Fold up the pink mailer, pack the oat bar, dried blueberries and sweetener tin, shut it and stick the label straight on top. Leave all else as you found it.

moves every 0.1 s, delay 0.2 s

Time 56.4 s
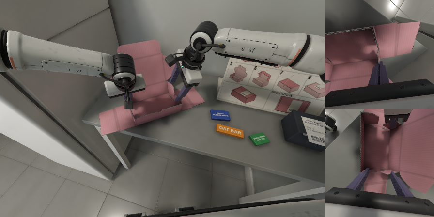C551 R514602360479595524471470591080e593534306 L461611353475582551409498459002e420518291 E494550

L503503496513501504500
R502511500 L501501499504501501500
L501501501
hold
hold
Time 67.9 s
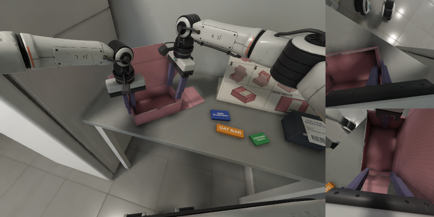C551 R512606364489599496459499591081e570536311 L466616341491600496409490459011e424525293 E494550

L503494503503500493500
L503484503504500491500
L502476502502500495500
L502471501500500500500
L502472501498500504466
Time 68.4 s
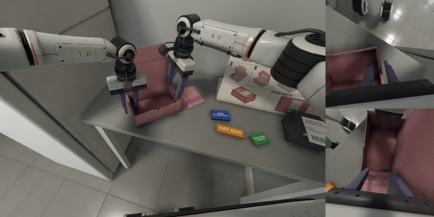C551 R512606363489599496459499591081e571536311 L466612341494600497409493459034e420522292 E494550

L501484501496500507500
L501498501496500508500
L501507501498500505500e517501505
L500511501499500502500
L500513501
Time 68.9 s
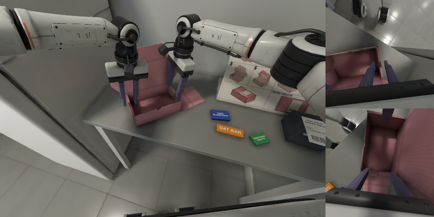C551 R512606363488599496459499591081e571536311 L467603341485599493410483460026e428519293 E494550

L500514501
L499514501
hold
L498513501
hold
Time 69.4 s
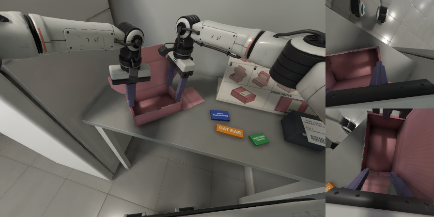C551 R512607364488599496459499591080e570537312 L467606342484598493410483460000e428521294 E494550

hold
R502502499499500500506 L498511501
R504493500499498499492 L498510501
R516485505500490497500 L498509501
R527481510501480495474
R530490511501469492500
